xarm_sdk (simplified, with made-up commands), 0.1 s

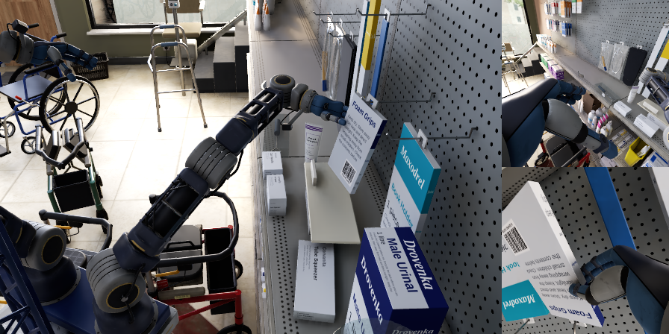R 704 -532 296, -67 -73 13, 66 -67 -34, 9, tips 13 27 104, 17 49 105, 3 48 105, -11 45 103. L 436 62 443, 21 -77 -61, -97 -25 -2, 81, tips 13 10 103, 18 -89 104, 3 -89 105, -11 -90 102. Camera -261 -724 837, 73 36 -58, 43 -90 -1
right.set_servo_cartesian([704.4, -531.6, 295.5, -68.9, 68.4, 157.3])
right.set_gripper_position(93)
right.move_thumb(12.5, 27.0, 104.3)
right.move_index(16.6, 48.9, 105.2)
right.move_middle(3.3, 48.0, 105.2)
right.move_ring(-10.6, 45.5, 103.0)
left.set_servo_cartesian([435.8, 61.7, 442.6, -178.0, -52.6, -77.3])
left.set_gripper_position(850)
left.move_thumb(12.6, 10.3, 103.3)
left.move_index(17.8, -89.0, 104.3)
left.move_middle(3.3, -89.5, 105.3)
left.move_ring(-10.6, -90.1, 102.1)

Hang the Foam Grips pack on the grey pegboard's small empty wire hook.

right.set_servo_cartesian([712.5, -547.9, 292.2, -53.5, 72.8, 171.8])
right.set_gripper_position(0)
right.move_thumb(11.4, 44.4, 98.2)
right.move_index(16.6, 36.4, 100.4)
right.move_middle(3.7, 44.6, 103.6)
right.move_ring(-10.1, 42.1, 101.6)
left.set_servo_cartesian([435.4, 61.8, 442.7, -177.9, -52.7, -77.4])
